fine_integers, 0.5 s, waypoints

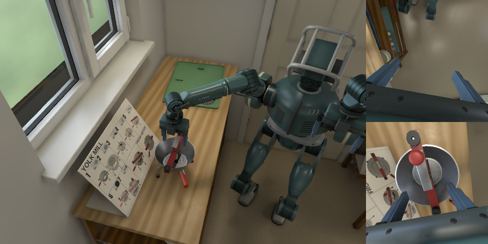R 526 -373 200, 0 -1 -100, -27 96 -1, 80. L 386 157 401, 0 0 -100, 0 100 0, 110. Base. Camera 1150 95 1054, -60 -41 -69, -57 82 0
52608,-37342,19957,4227,-31077,140,7988,38612,15711,40064,-7,31410,-10,11000,0,0,0

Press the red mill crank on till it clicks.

50535,-31762,28567,4236,-31060,92,7988,38597,15705,40069,-3,31403,-8,11000,31,24,1
